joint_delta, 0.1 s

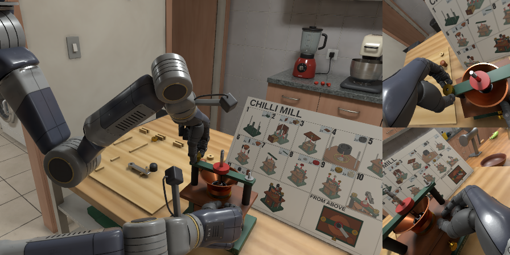R joints 66 -19 -62 98 37 -32 16, 512 -36 987, 44 80 -41, 88 -48 1, 0, tips 19 35 124, 17 55 124, 6 44 73, -10 40 64, -21 40 58. L joints -36 36 4 92 -44 -115 59, 484 73 1064, -1 -1 -100, -65 -76 1, 18, tips 15 -30 124, 23 -62 125, 6 -63 125, -9 -41 57, -21 -40 52. Torso joints 702. Base. Camera 270 -473 1392, 31 86 -40, 94 -33 3

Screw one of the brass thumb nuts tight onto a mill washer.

R506503494489492499503503t497498500i498505502m500500500r500500500l500500500 L486499522503492514481485t501489497i500502500m500503499r499499499l500500500
